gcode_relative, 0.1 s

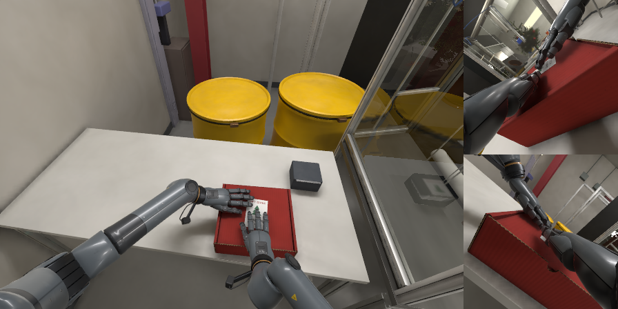R 406 -32 53, 32 2 -95, 95 6 32, 28, tips 58 103 74, 33 143 97, 6 153 101, -22 144 97. L 529 74 48, 18 -27 -95, -21 93 -30, 28, tips 58 -103 74, 33 -143 96, 6 -153 101, -22 -144 97. Base. Head 7 46. Camera 130 10 769, 69 8 -72, 12 -99 0

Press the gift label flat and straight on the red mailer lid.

T1 G91 G1 X2.3 Y-0.7 Z-1.0 A0.1 B-0.5 C0.0 S27.6
T2 G91 G1 X0.1 Y-0.2 Z-1.2 A0.0 B0.0 C0.0 S26.6
T2 M100 (middle) -1.0 -0.2 -0.4
